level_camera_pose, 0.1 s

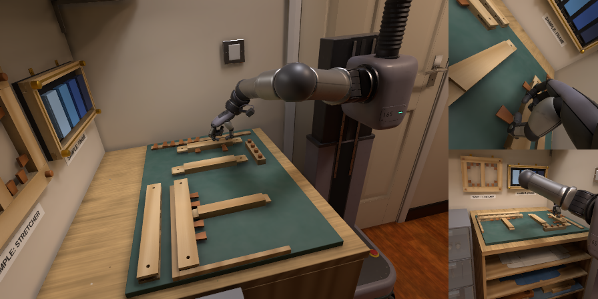R -39 394 818, 0 100 0, -99 0 -12, 12, tips 14 21 90, 15 55 91, 6 37 62, -8 34 55. Base. Camera 449, -4 46 88, 100 8 0
R490598455500600500401500488012t500500500i500500500m500500500r500500500 B500500500

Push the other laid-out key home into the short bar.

R492603454500600500402500481011t500501501i500502501m499500500r500500501
